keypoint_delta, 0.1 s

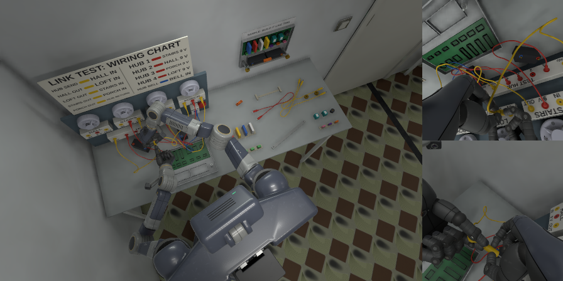R -317 1237 457, 21 98 -4, -88 17 -45, 2, tips 17 34 107, 19 56 108, 7 45 63, -10 43 56, -22 42 51. L -302 1229 431, -45 -5 89, -21 -96 -16, 0, tips 15 -36 124, 16 -53 126, 6 -45 63, -10 -43 57, -22 -41 52. Base. Camera 1474, -3 93 36, 100 3 0

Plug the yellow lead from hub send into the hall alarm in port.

R500501500505498502496500498t500496500i500504499m500500500r500500500l501499501 L500500500499495500501504501t501491497i502510497m500501501r500500500l501501501 B500500500
